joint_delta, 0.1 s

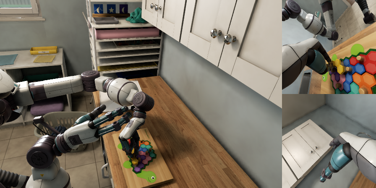R joints 75 26 4 141 13 -65 95, 666 -254 411, 78 60 19, 49 -77 42, 119, tips 21 -14 152, 30 130 154, 6 130 155. L joints 127 19 -82 77 132 -75 -102, 761 -152 69, 20 -42 -88, 84 53 -7, 0, tips 21 -43 153, 24 -71 155, 9 -56 78. Torso joints 292. Camera 653 -773 803, 17 83 -53, 98 -17 5

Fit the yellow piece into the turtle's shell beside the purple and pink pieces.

R500500500500500500500500t500500500i500500500 L496500500502495502498499t501492498i501508497m500500500
